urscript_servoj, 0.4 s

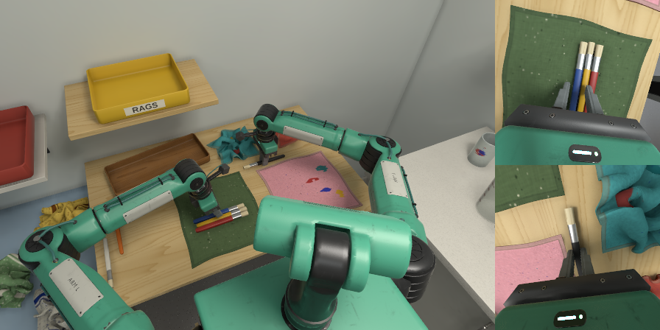R joints 77 37 -78 83 79 -92 -45, 675 -231 18, 0 0 -100, 100 -1 0, 14. L joints 81 30 -86 109 86 -75 -13, 522 10 39, 0 -30 -95, -100 1 0, 31. Torso joints 624. Base. Camera -68 157 921, 61 -27 -74, -39 -92 1
servoj([1.3504, 0.6513, -1.3667, 1.4561, 1.3824, -1.6124, -0.7797]) # right
rq_move(223) # right
servoj([1.4157, 0.5222, -1.5025, 1.8944, 1.5051, -1.3013, -0.2190]) # left
rq_move(184) # left
set_torso([0.624])
set_base([0.000, 0.000, 0.0000])

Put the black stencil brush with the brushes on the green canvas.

servoj([1.3826, 0.6771, -1.3392, 1.5353, 1.4128, -1.6712, -0.7297]) # right
rq_move(254) # right
servoj([1.4555, 0.5716, -1.4825, 1.9488, 1.5110, -1.3529, -0.0461]) # left
rq_move(185) # left
set_base([0.000, 0.000, 0.0002])
